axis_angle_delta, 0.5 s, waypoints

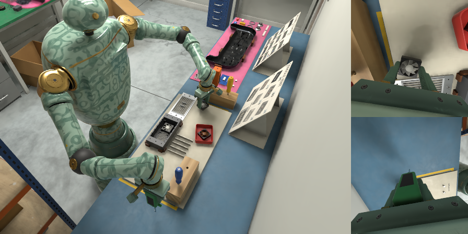R 563 -358 191, -1 0 -100, -100 1 1, 42. L 494 284 51, 0 0 -100, -34 -94 0, 49. Base. Camera 803 -659 1057, -30 59 -75, 89 46 1

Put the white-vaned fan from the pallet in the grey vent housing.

right position: 0.0 0.0 0.1; gripper: 3.2
left position: -2.8 -7.7 3.0; rotation: 0.00 -0.01 -1.00 19.1; gripper: 3.9
base: 0.0 0.0 0.0
